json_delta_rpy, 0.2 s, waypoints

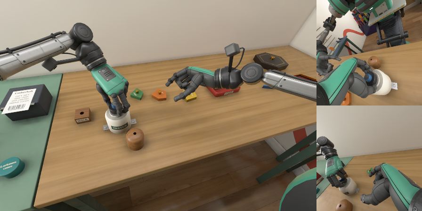R 475 -192 971, -2 82 -57, 100 2 -1, 39, tips 15 9 125, 15 84 126, 6 44 74, -10 40 66, -22 39 59. L 495 2 921, 0 -2 -100, 81 59 -1, 38, tips 17 -21 124, 24 -73 125, 6 -74 125, -10 -43 56, -22 -42 51. Base. Head -17 39. Camera 141 -25 1284, 65 -23 -73, -29 -96 4

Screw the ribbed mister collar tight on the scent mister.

{"right": {"position": {"x": 0.1, "y": -0.2, "z": -0.1}, "thumb": {"thumb_x": 0.2, "thumb_y": -0.5, "thumb_z": 0.0}, "index": {"index_x": 0.0, "index_y": 0.2, "index_z": 0.0}, "middle": {"middle_x": -0.1, "middle_y": -0.1, "middle_z": -0.3}, "ring": {"ring_x": 0.0, "ring_y": 0.0, "ring_z": -0.1}, "little": {"little_x": 0.2, "little_y": 0.0, "little_z": 0.0}}, "left": {"position": {"x": 0.6, "y": 0.0, "z": 0.6}, "rotation": {"roll": 0.4, "pitch": 0.0, "yaw": -0.2}, "grip": 0.41, "thumb": {"thumb_x": 0.0, "thumb_y": 0.4, "thumb_z": -0.1}, "index": {"index_x": 0.0, "index_y": -0.9, "index_z": -0.1}, "middle": {"middle_x": 0.0, "middle_y": -0.9, "middle_z": -0.1}, "ring": {"ring_x": -0.1, "ring_y": -0.3, "ring_z": -0.2}, "little": {"little_x": 0.8, "little_y": 0.9, "little_z": 0.7}}}
